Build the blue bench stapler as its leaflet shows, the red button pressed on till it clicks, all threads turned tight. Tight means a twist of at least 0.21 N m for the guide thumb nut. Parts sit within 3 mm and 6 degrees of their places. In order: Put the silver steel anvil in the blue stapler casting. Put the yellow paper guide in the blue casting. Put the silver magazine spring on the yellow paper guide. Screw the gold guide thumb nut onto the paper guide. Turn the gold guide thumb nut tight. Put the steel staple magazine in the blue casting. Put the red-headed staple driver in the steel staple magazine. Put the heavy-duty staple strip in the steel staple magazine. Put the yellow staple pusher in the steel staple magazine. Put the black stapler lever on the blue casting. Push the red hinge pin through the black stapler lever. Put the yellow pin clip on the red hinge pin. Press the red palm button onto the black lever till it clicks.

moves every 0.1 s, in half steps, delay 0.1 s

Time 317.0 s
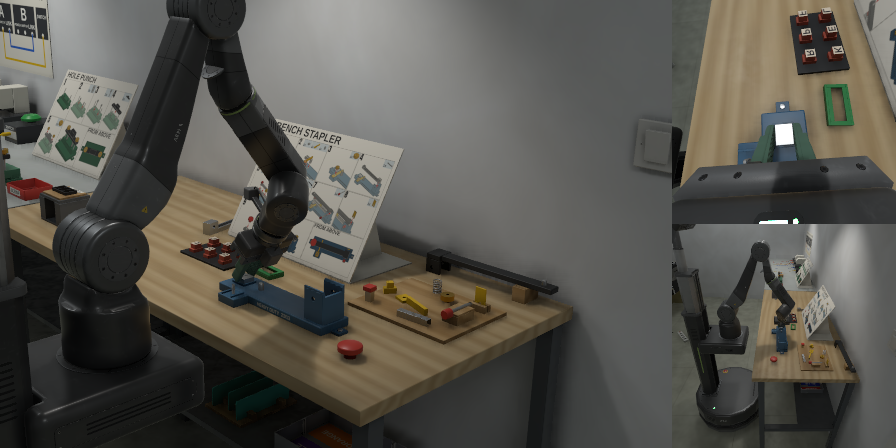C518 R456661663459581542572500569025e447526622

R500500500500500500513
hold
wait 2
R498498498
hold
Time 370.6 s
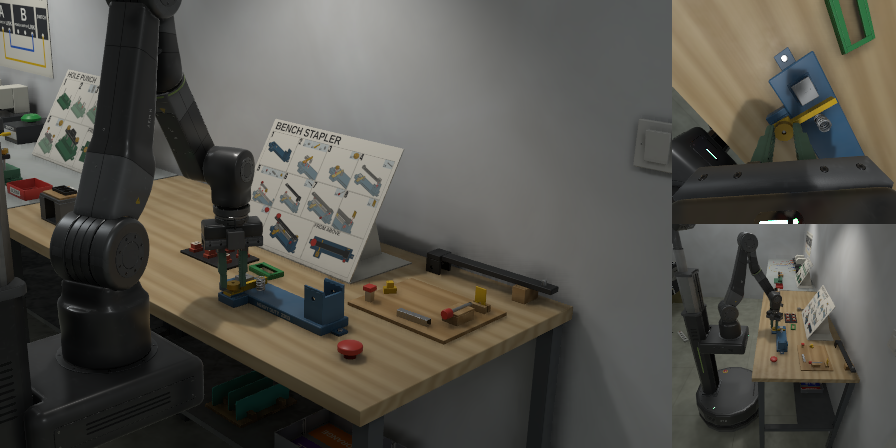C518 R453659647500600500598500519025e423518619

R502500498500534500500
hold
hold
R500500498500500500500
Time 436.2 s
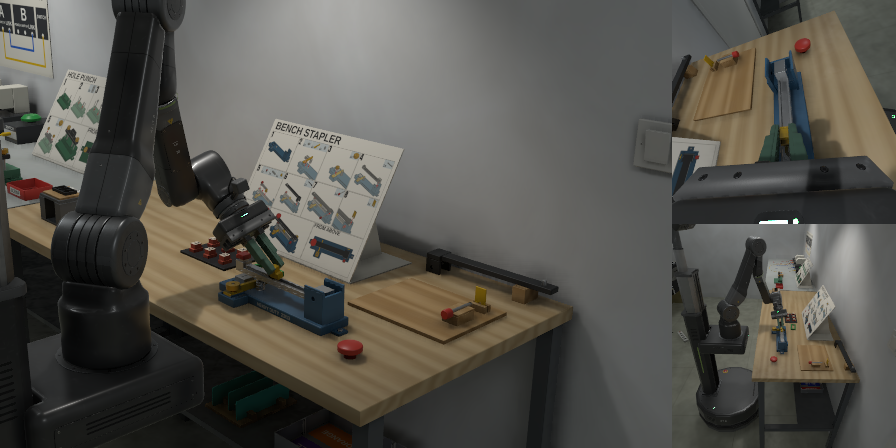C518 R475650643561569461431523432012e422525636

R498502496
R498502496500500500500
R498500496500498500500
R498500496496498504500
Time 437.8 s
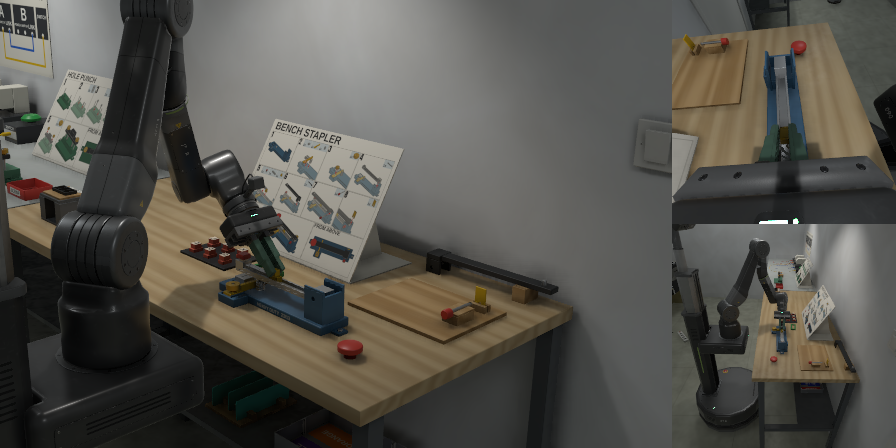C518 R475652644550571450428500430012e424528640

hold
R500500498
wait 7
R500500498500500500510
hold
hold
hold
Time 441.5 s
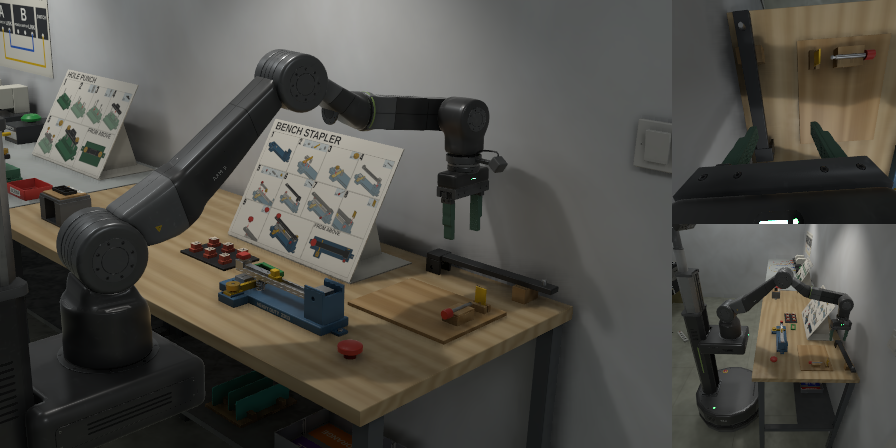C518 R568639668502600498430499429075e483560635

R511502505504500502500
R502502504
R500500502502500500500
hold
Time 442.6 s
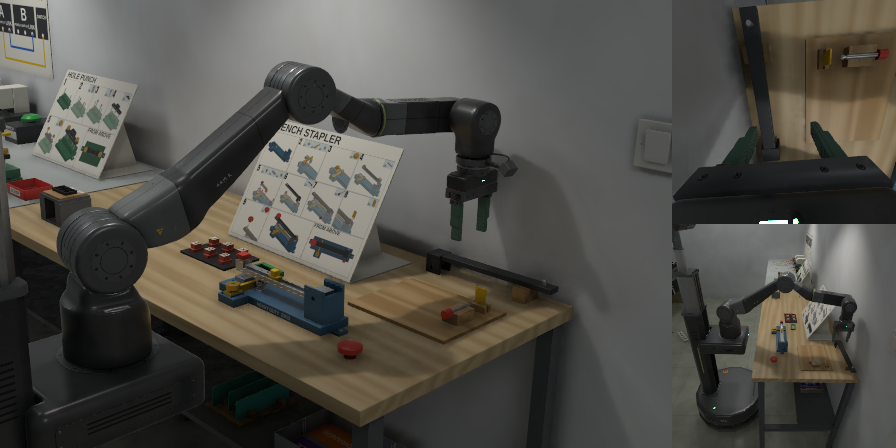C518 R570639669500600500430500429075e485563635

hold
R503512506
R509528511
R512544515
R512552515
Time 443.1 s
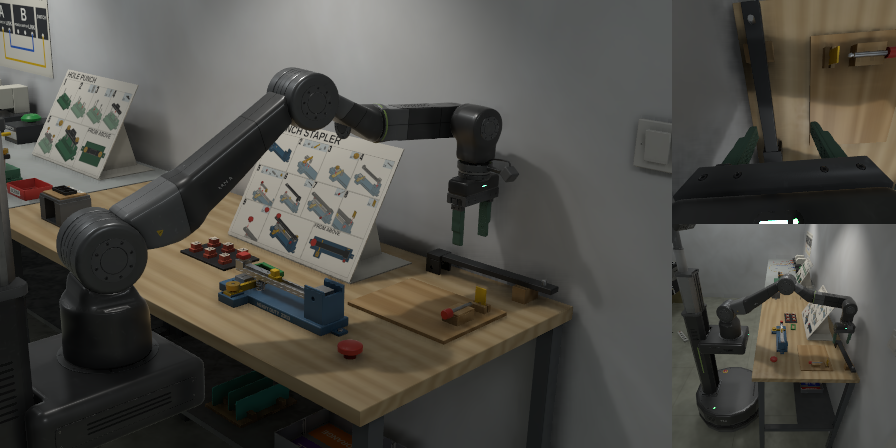C518 R572645672500600500430500429075e487568637

R509554511
R507550507500500500500
R502544504
R498538500
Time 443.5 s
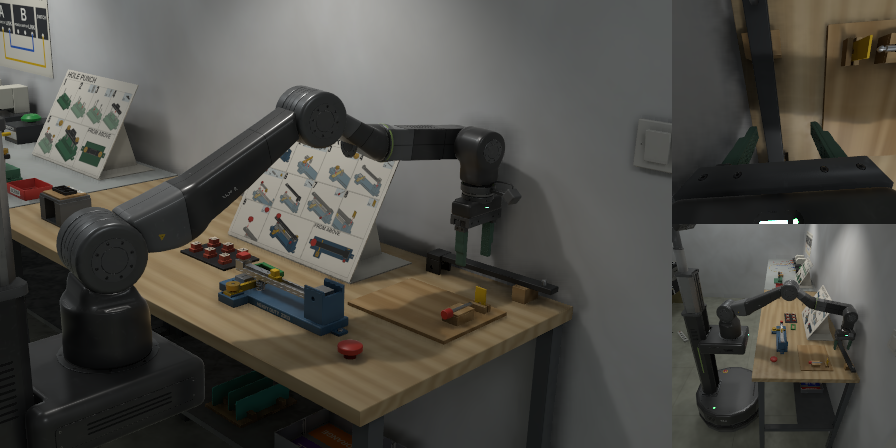C518 R574657673500600500430500429075e490575639

R498528500
R498522500
hold
R498500498
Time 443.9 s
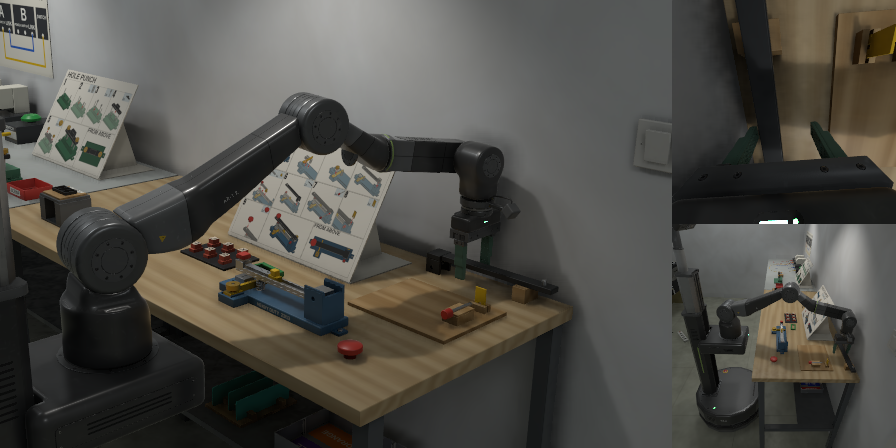C518 R573662674500600500430500429075e491577639

hold
R498498500500500500460
R498498500500500500460
R498498500500500500460
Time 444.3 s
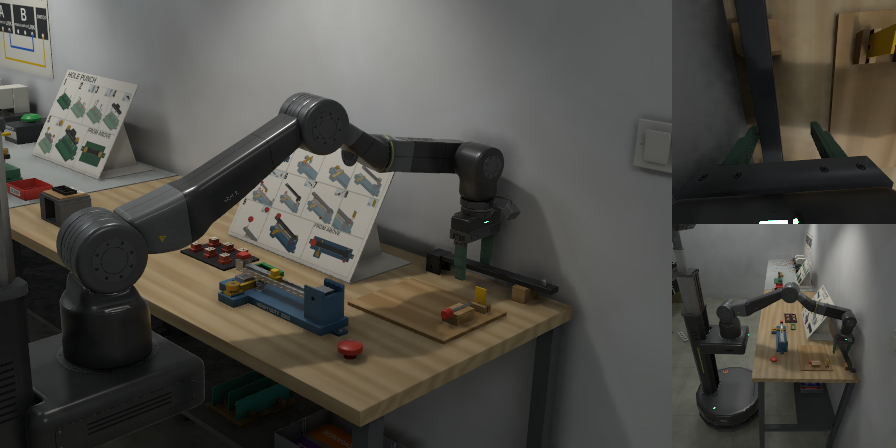C518 R574662674500600500430500429075e491577639

hold
hold
R498498498500500500466
hold
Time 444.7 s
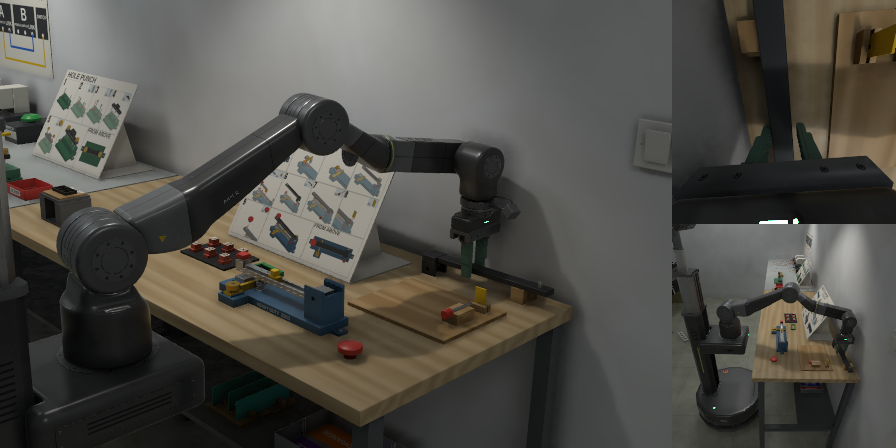C518 R574662674500600500430500429035e491577639

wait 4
R498500500
hold
hold
R494486497
R487472491
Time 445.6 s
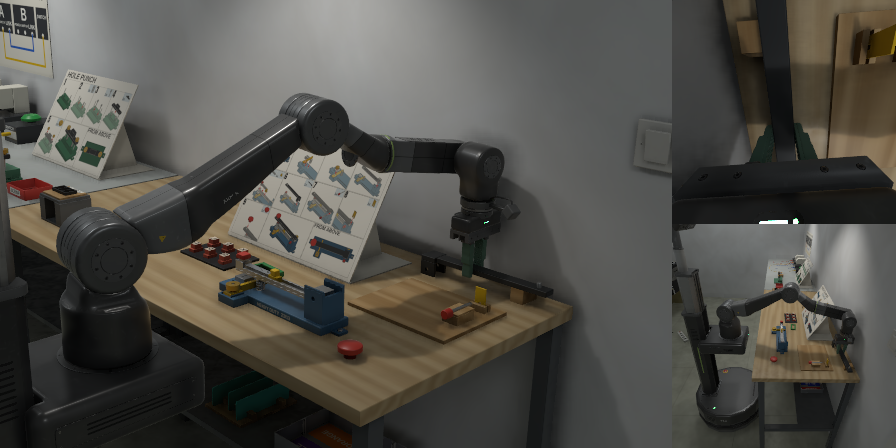C518 R573662673500600500430500429028e491577639

R479460488500510500500
R473456487500520500500
R468460485500528500500
R464468485500534500500
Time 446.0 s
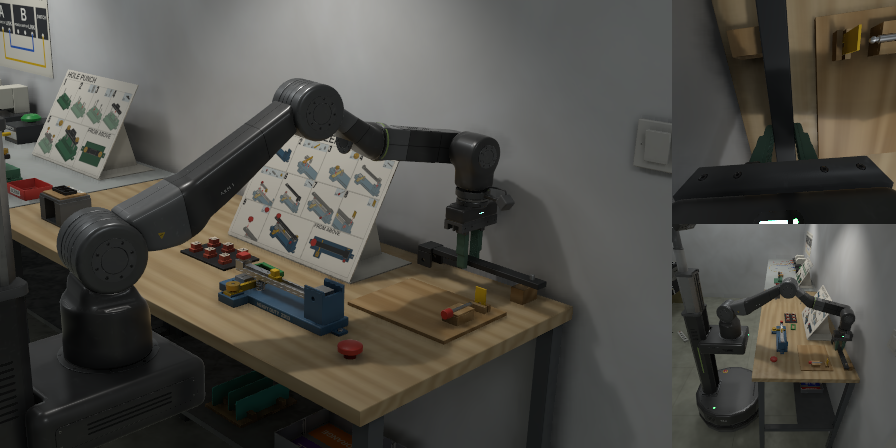C518 R569654671500600500423500437028e486566636

R462474486500536500500
R462474486500536500500
R460476486500536500500
R460478486498536500500
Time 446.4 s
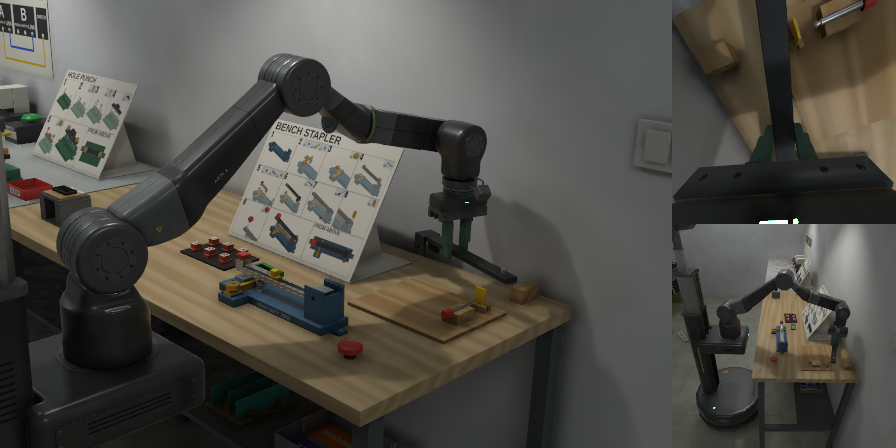C518 R561649668500600501408500461028e480556633

R460480486498536500500
R458480486500536500500
R458480486500538500500
R458480486500538500500
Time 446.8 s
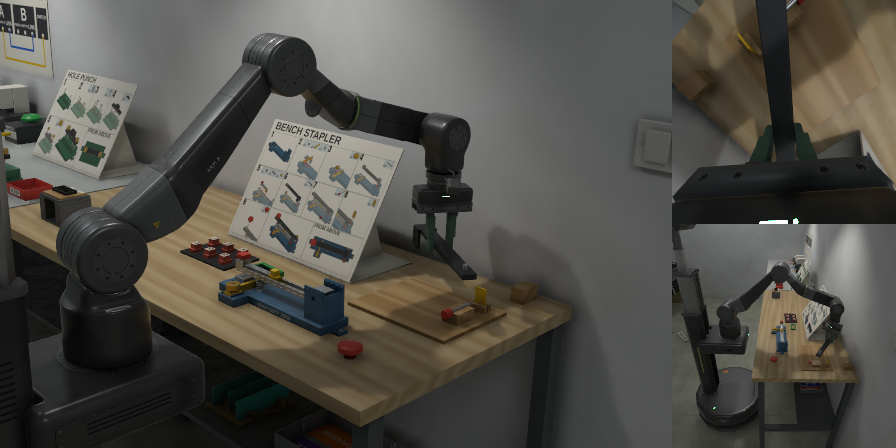C518 R552645665500600500401500488028e474547631

R458482486500536500500
R458484486500536500500
R456484486500536500500
R456484486500536500500
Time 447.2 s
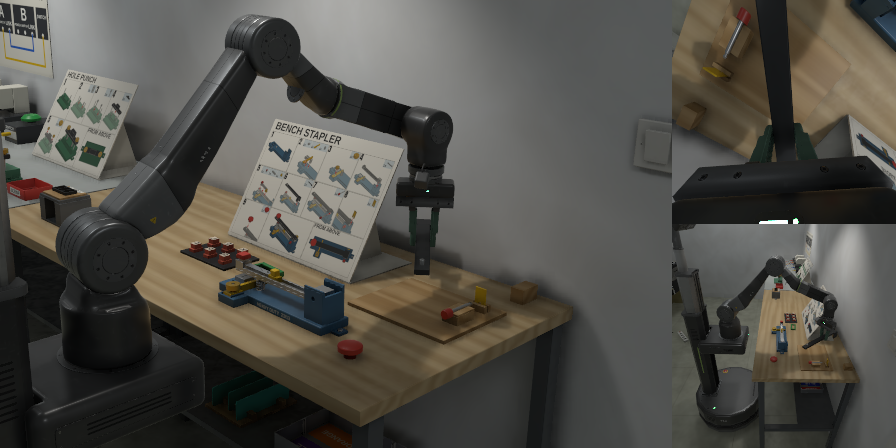C518 R544642661500600500402500518028e467540627

R458484484500536502500
R458486484500536502500
R458486486500536500500
R456486486500536500500
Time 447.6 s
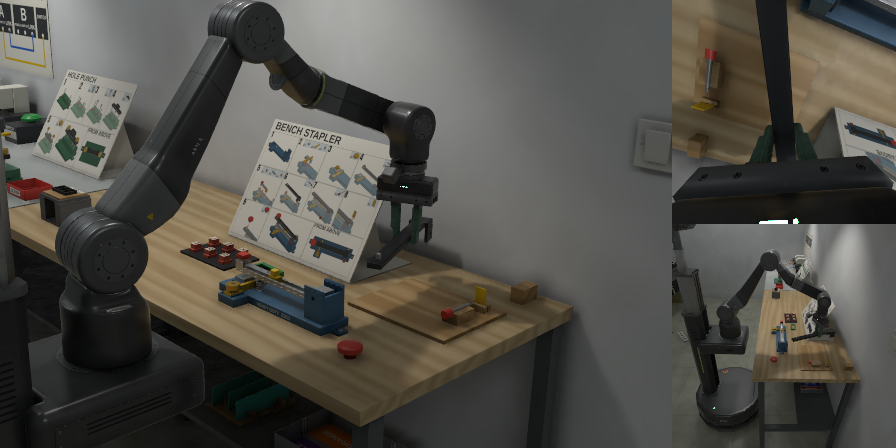C518 R535639658500600501411500545028e460534624

R456486486500536500500
R458488486500536500500
R458488486498536500500
R458488486500536500500
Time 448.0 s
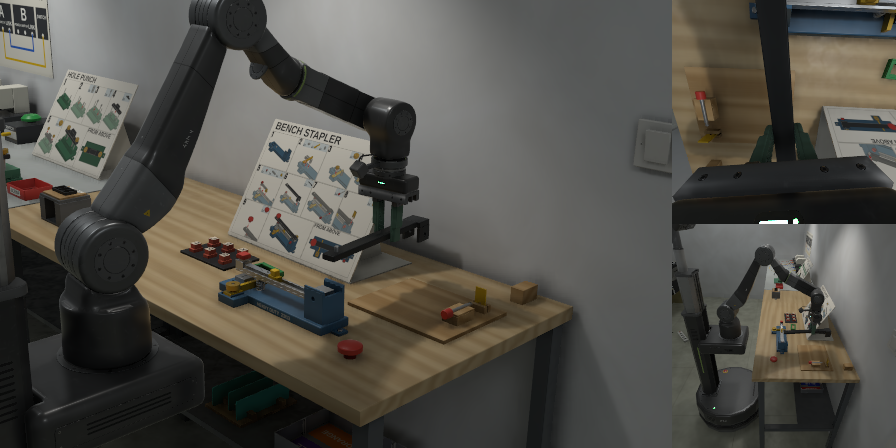C518 R526637656500600501424500566028e455529621

R458488486500536500500
R456490486500536502500
R457490488500536502500
R458490486500538500500
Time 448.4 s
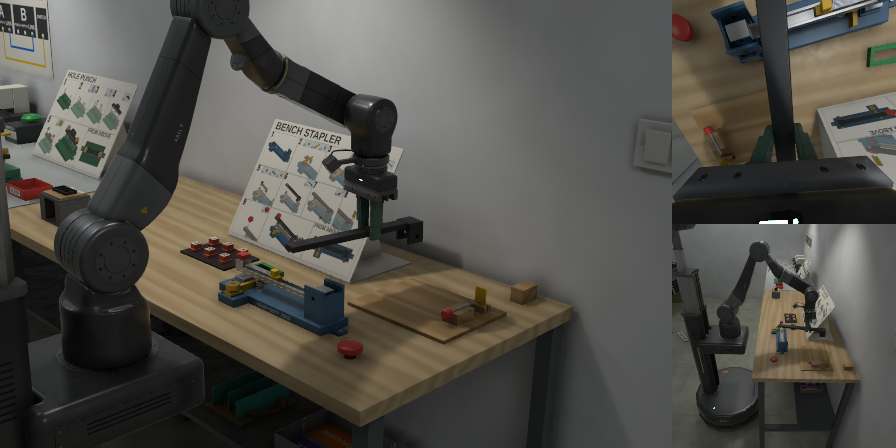C518 R516635652500600500449500586028e447524617

R458492484500538500500
R458492486500536500500
R459492488500536500500
R458494486500536502500
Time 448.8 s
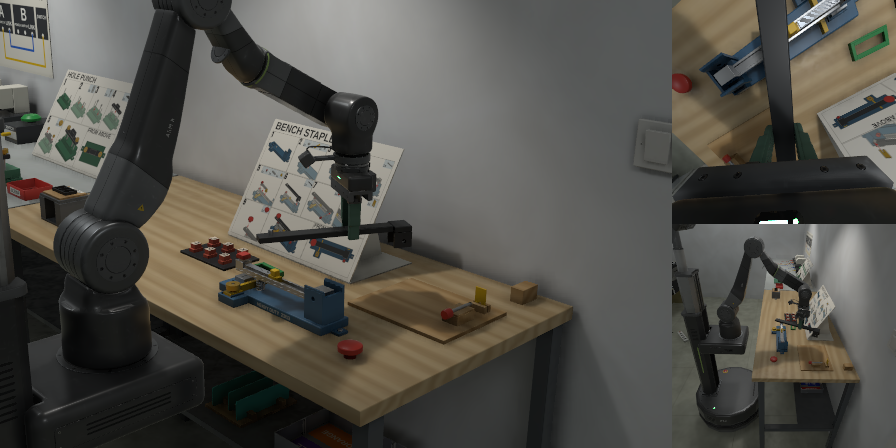C518 R507634649500600500476500597028e440520613

R460494486500536502500
R460494486500536500500
R460494486500536500500
R458496486500536500500
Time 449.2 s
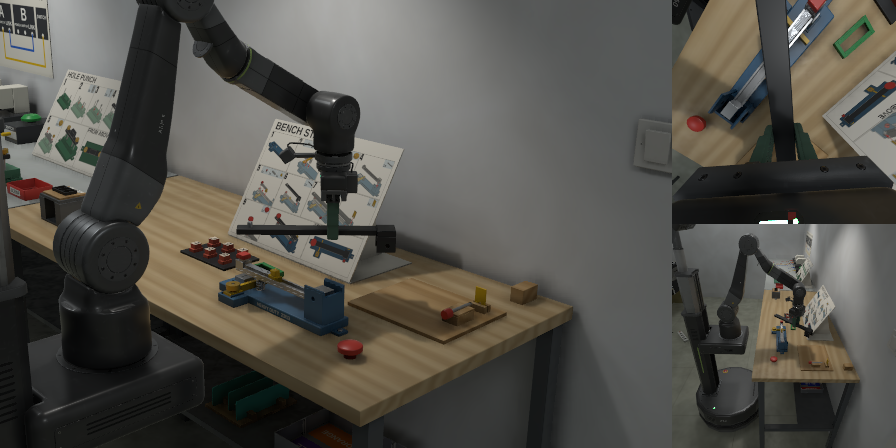C518 R499633646500600500505500600028e434518609

R461498488500536500500
R463498488500536500500
R463500488500536502500
R463502488500536502500
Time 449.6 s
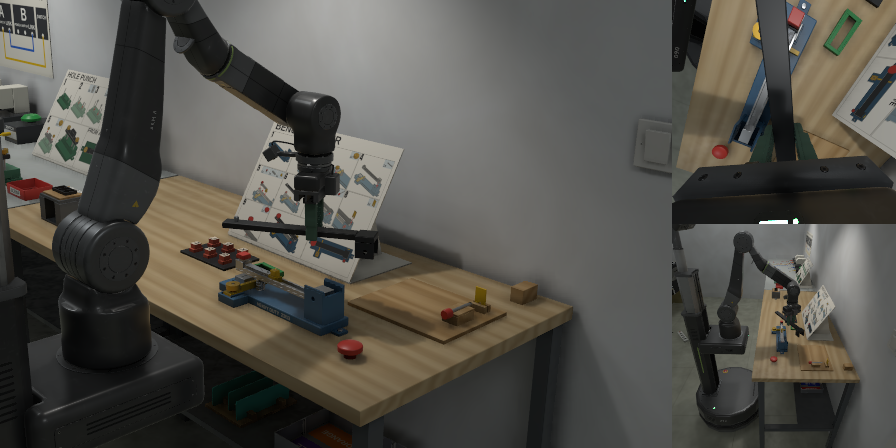C518 R491633644500600500529500596028e430516607

R465504487500536500500
R467506489500536500500
R469508491500534500500
R473512491500532500500
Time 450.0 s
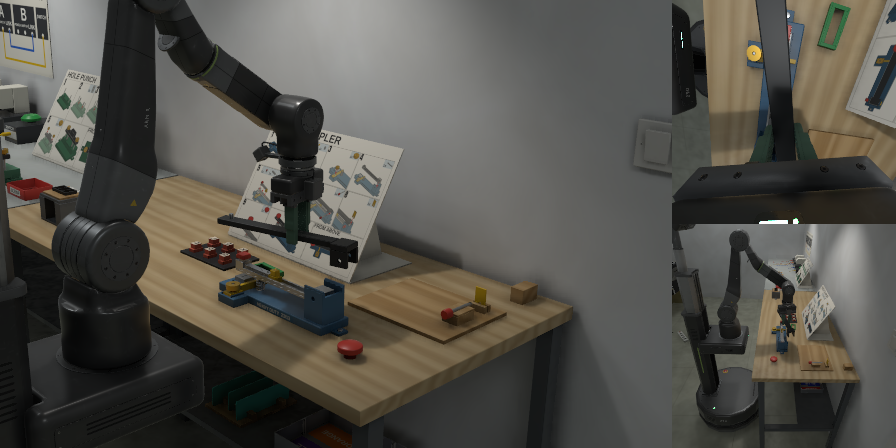C518 R483635641500600500558500582028e425514604

R479512492500526500500
R485512495502518500500
R492512497
R496510498500502500500
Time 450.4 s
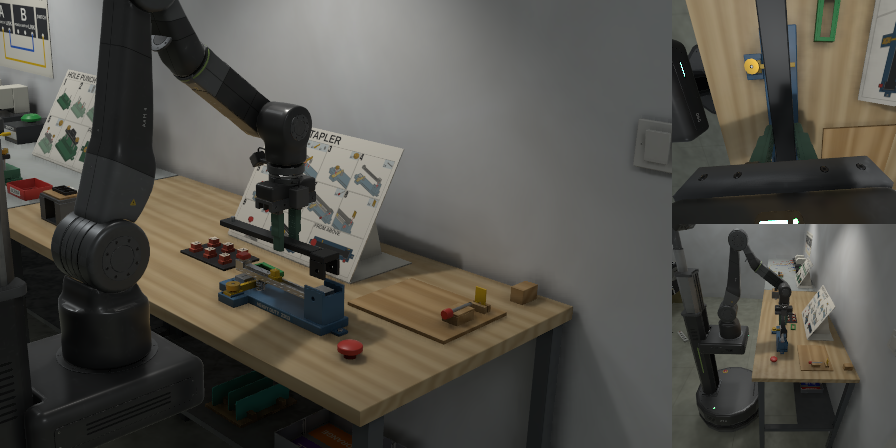C518 R479638640500600500571499570028e424514604

R496506498
R498502498
hold
R500500500
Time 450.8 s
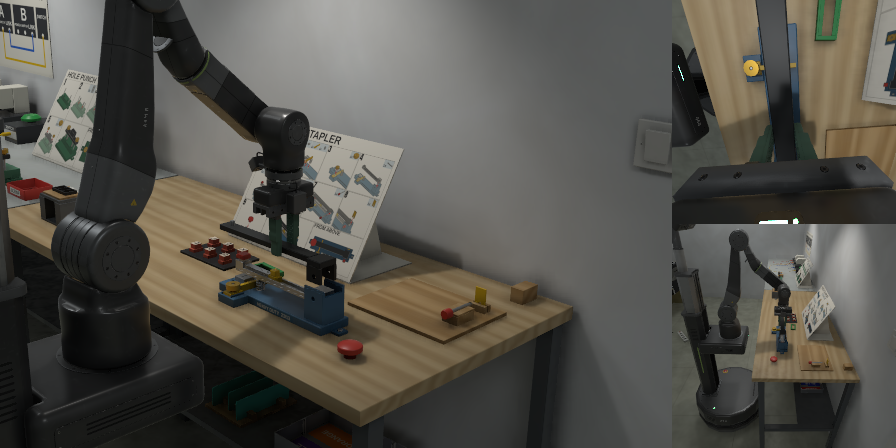C518 R478640640500600500571500570028e424515604

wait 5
R500498498
hold
hold
R500498500500502500500
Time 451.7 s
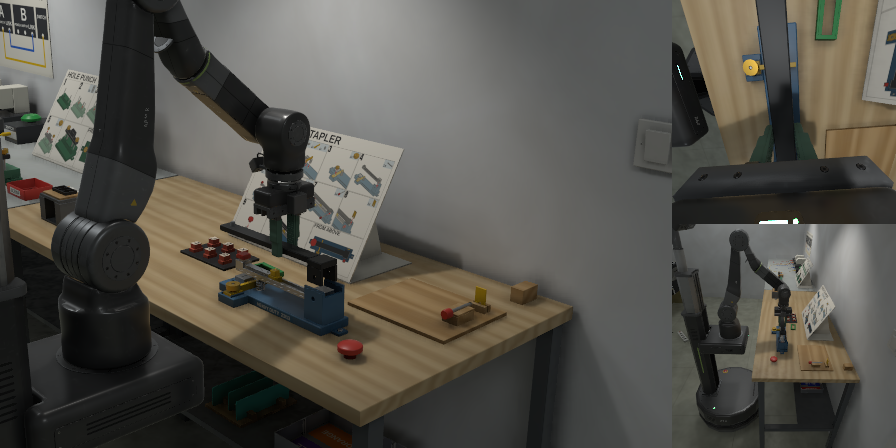C518 R479640640500600500571500570028e425515604

hold
R498498498
R498500498
R498502498
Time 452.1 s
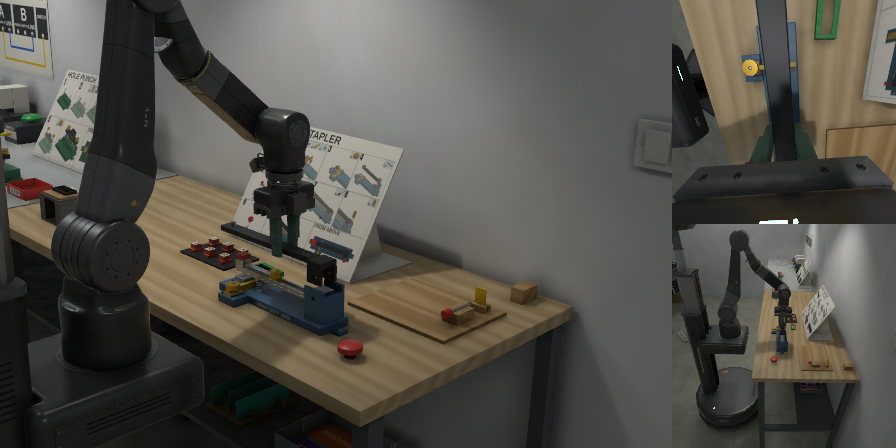C518 R479640640500600500572500569028e425515605

R498504498
R500506498
R500508500
R500508500
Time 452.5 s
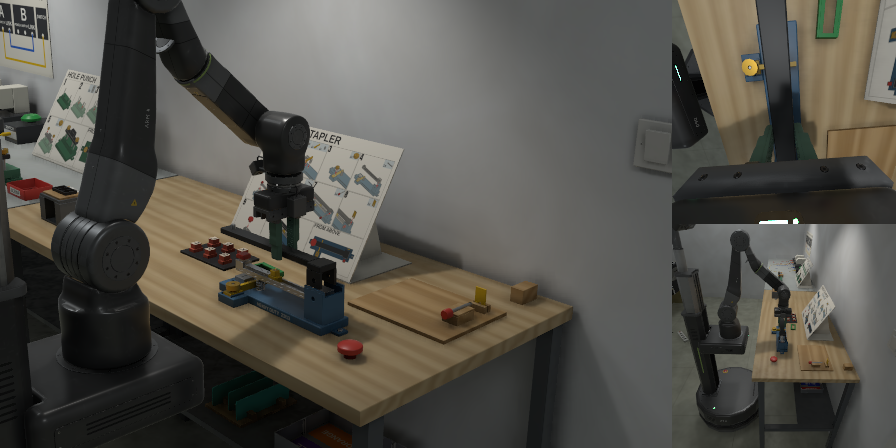C518 R479642640500600500572500569028e426515606

R498508500
R498508498
R500506498
R500508498
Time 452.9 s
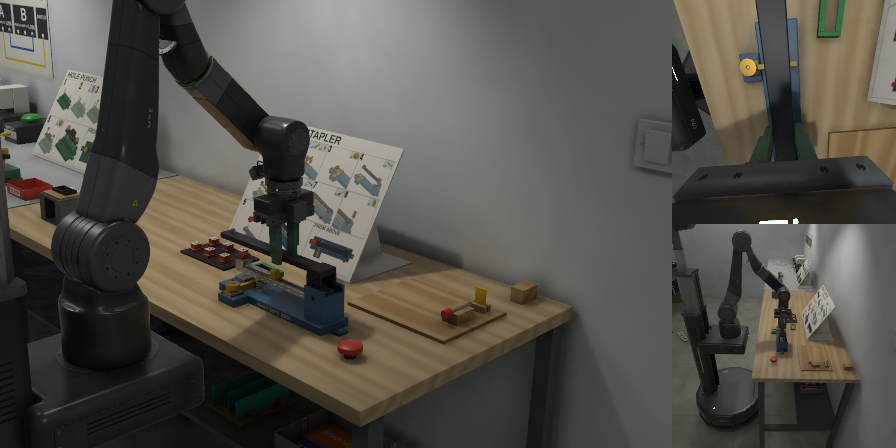C518 R479644640500600500572500570028e427516607

R498508500
R498508500
R498508498
R500508498
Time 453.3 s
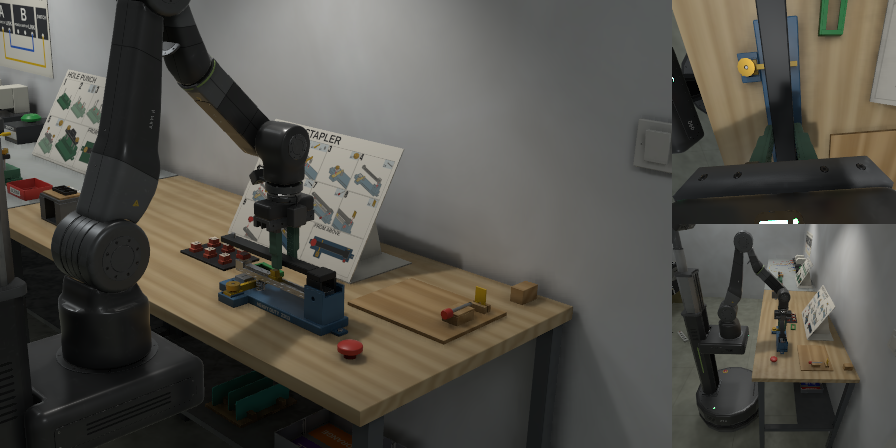C518 R479647640500600500572500570028e429516609

R500506500
R500506500
R498508498
R498508498
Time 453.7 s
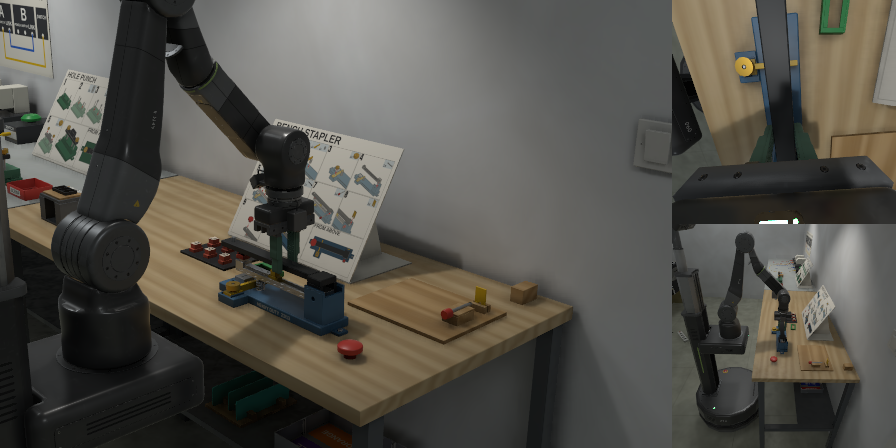C518 R479649640500600500572500570028e430517610

R500504498
R502500496
R504500496
R504500496
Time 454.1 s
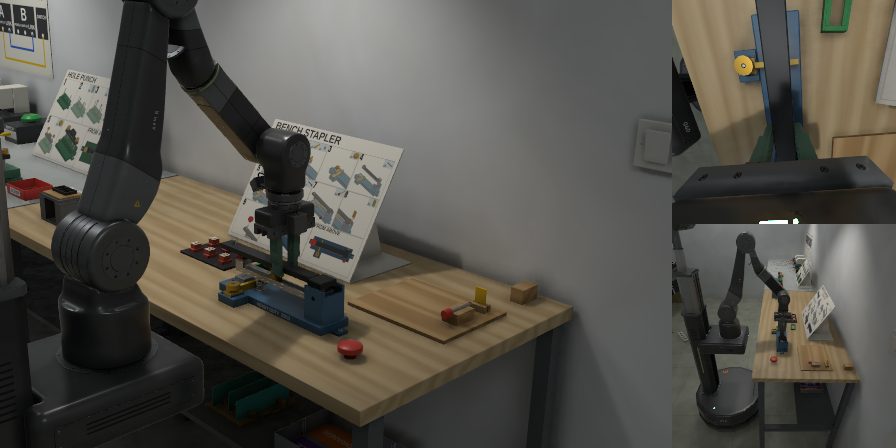C518 R479649639500600500572500570028e431517611

R502500496
hold
hold
R498500500
hold
hold
R500498500
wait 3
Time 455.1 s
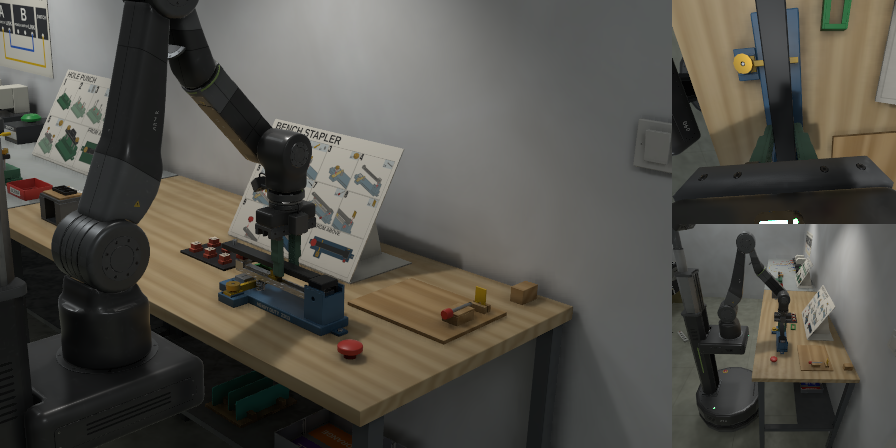C518 R479649639500600500572500570028e431517610

R498500498500500500512
hold
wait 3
R500498500
hold
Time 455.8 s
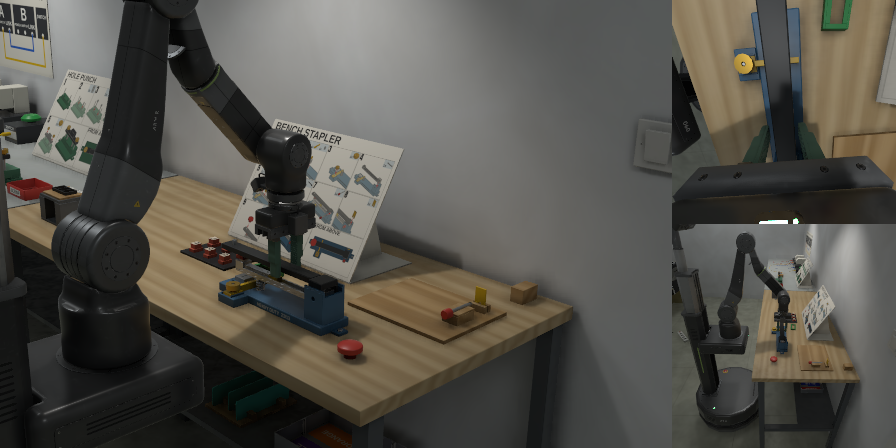C518 R479649639500600500572500570040e431517610

R500488500
R500476500
R504470498502508502500
R511470493507518505497
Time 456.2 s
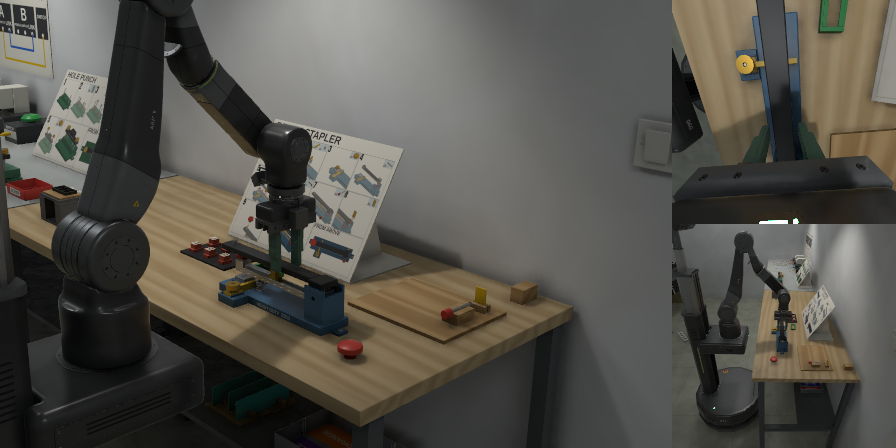C518 R480645639499600501574500568040e429516608

R525474489511524507500
R535480486513530509500
R543486484513534509500
R546488481513534509500
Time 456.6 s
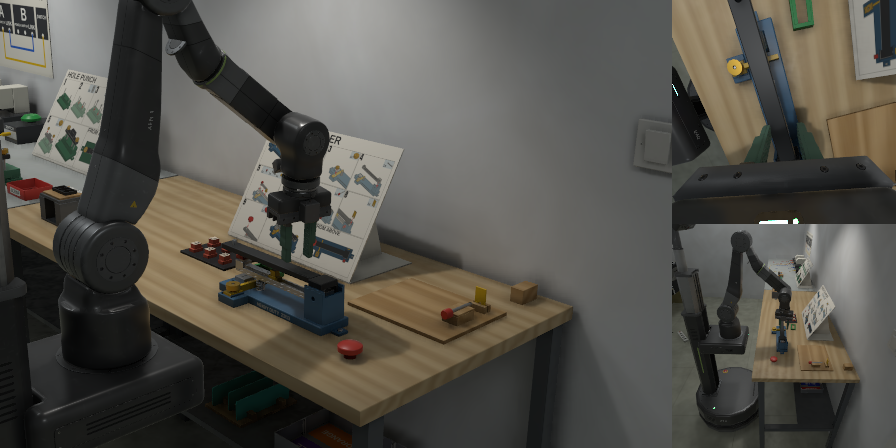C518 R487641636494599511587500550037e431516604

R550492481515532507500
R552494481517532506500
R554494480517534504500
R554496480515534505500
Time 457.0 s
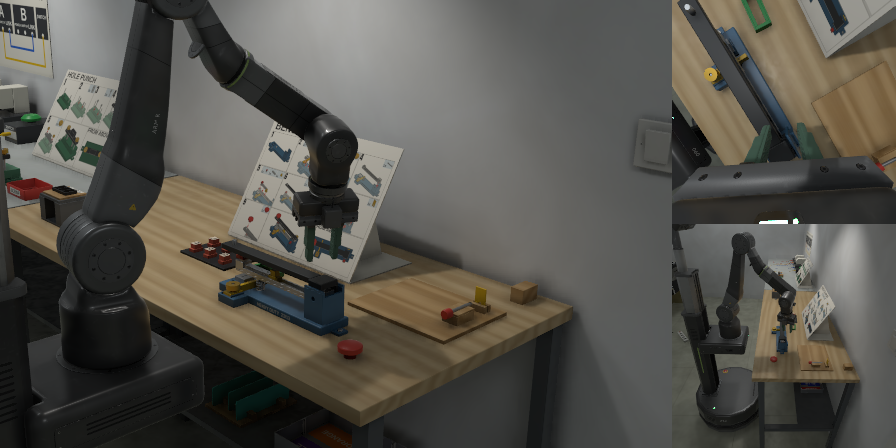C518 R499639632494597524597500526037e438517601

R556498480516532502500
R558498480516532500500
R558498478516534500500
R556500478516534500500
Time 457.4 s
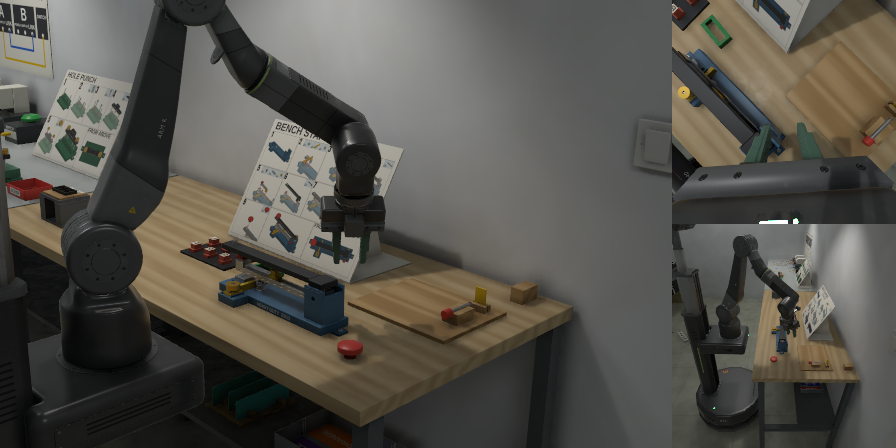C518 R512639628500593537600500500037e445519598

R558502480516532498500
R558502480516532496500
R558502480516534496500
R558502480516534494500
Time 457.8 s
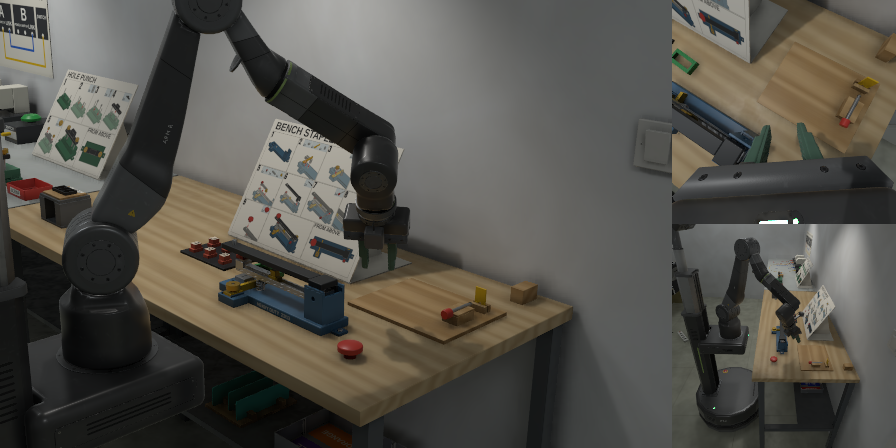C518 R526640623512587547597501475037e452522595

R556504480515534492500
R556504480515534492500
R554506480515534492500
R552506481515532490500
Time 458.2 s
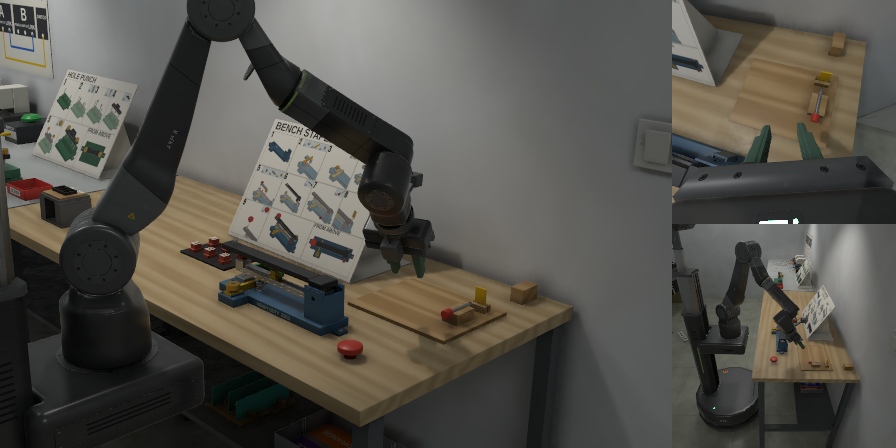C518 R539641619529580552587501451037e458524592

R545506483513530491500
R539508486511530491500
R529508491509526491500
R518508494507520491500
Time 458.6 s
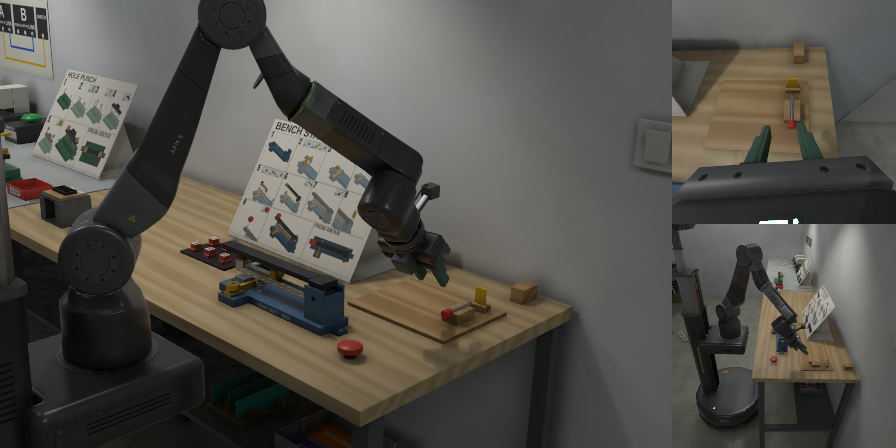C518 R548643616545573551574500433037e462526590

R508504497505512493500
R502502500502506498500
hold
hold
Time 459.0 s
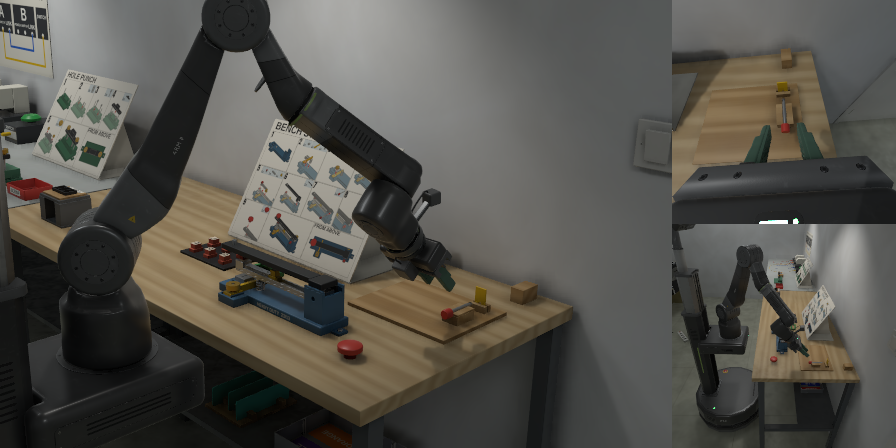C518 R550644616550571549570500428037e463527590

hold
R498498500500502498500
hold
hold
hold
